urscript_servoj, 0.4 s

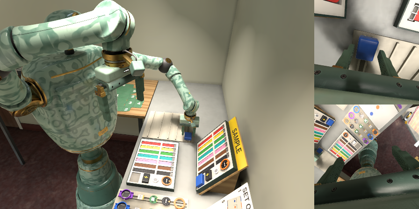R joints 142 22 -117 73 -89 122 -173, 463 -158 583, 3 0 -100, -10 -99 0, 110. L joints 62 60 -94 84 95 -69 -19, 419 407 47, 0 0 -100, -92 -40 0, 54. Torso joints 472. Base. Camera 790 -491 885, -46 70 -55, 83 55 -1
servoj([2.4778, 0.3863, -2.0445, 1.2708, -1.5552, 2.1286, -3.0176]) # right
rq_move(0) # right
servoj([1.0874, 1.0463, -1.6434, 1.4660, 1.6661, -1.2038, -0.3328]) # left
rq_move(130) # left
set_torso([0.472])
set_base([0.000, 0.000, 0.0000])

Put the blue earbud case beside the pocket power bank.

servoj([1.0692, 1.0293, -1.6431, 1.4374, 1.6560, -1.1805, -0.3447]) # left
set_base([0.000, 0.000, -0.0003])
